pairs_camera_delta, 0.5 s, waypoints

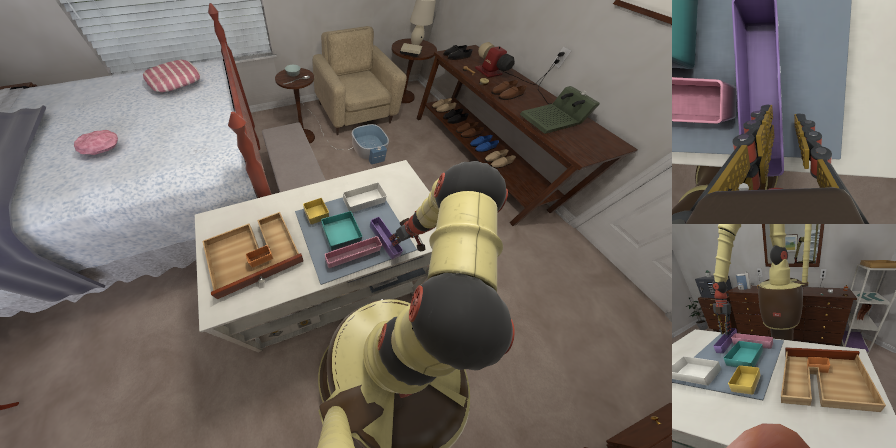R 277 70 1099, -11 31 95, 90 -37 22, 26. Camera 1029, 0 -55 -84

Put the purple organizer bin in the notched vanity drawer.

position x=-2 y=+5 z=+15 rotation rx=+0.2 ry=-0.2 rz=+0.0 grip=-26
